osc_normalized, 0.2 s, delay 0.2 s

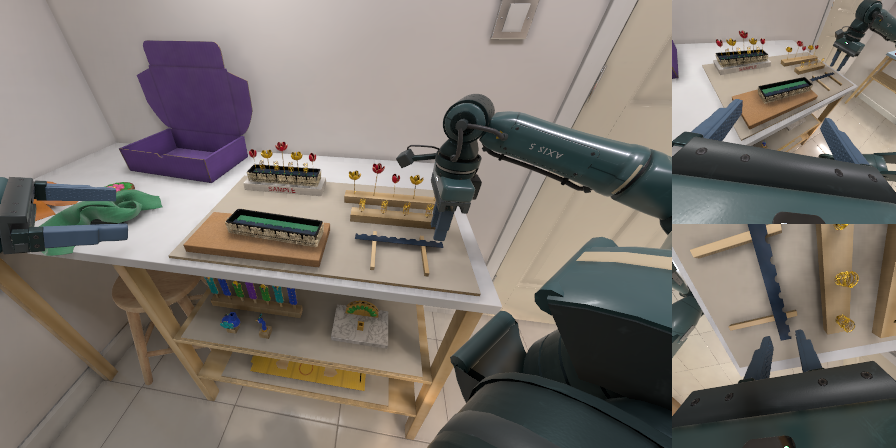R 326 -458 860, -1 0 -100, 71 -70 -1, 32. L 538 28 972, 7 -92 -38, -100 -7 0, 110. Base. Head -35 37. Camera 100 -50 1185, 65 -46 -60, -58 -82 0

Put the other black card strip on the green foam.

[0.002, 0.000, -0.081, 0.000, 0.000, 0.000, 0.41, 0.000, 0.000, 0.000, 0.000, 0.000, 0.000, -1.00, 0.000, 0.000, 0.000, 0.000, 0.000]
